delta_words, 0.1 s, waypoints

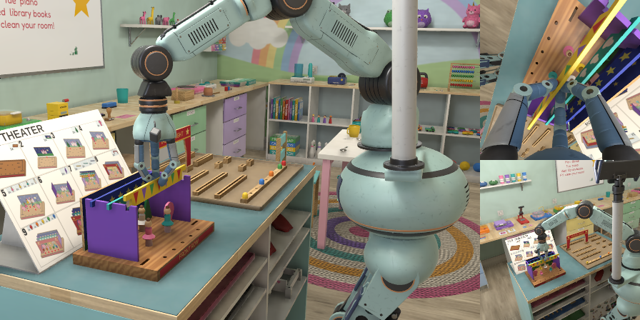R -176 316 1038, 2 100 -3, -94 3 33, 1, tips 0 -12 146, 4 4 145, -7 4 144. Base. Camera 476, 1 25 97, 100 -2 0

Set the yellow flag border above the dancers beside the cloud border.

R down 12 tipleft 1 open 12t500520489i479485481m521488484 B500500500
